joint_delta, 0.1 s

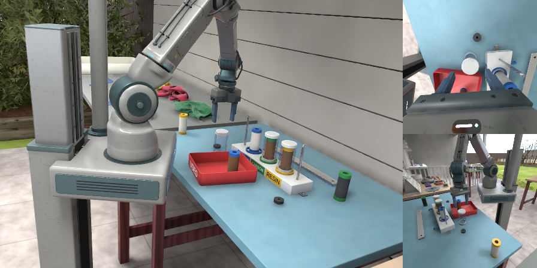R joints -26 34 35 111 -26 44 -42, 339 380 163, -1 0 -100, 89 46 -1, 71. Torso joints 545. Base. Camera 240 -913 557, 1 94 -34, 100 1 7

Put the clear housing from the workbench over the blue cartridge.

R491508492498491497508500
